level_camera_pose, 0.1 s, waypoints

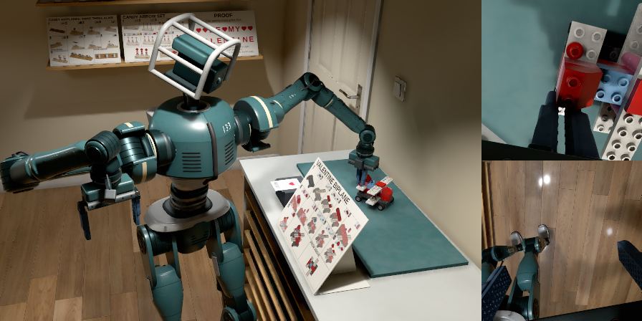R -296 720 1039, 0 100 0, -85 0 -52, 110. L 494 1038 1826, 0 100 -1, 76 -1 -65, 8. Base. Camera 1136, 1 46 89, 100 -1 0
R426680510500600500415500448110 L624759707500600499576499435008 B500500500

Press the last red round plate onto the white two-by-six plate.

L624760707500600499576499435018
